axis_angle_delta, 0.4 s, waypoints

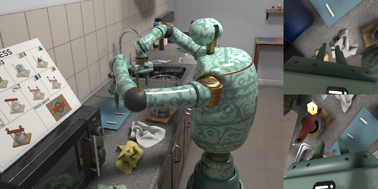R 419 -27 193, 0 1 -100, 74 67 0, 42. L 476 176 160, 1 0 -100, -80 -60 -1, 30. Base. Camera 59 1314 726, 24 -89 -39, -97 -25 -4

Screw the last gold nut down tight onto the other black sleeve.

right position: 2.8 -4.0 -2.5; rotation: -0.01 0.01 -1.00 24.7
left position: 0.0 0.0 0.0
base: 0.0 0.0 0.0
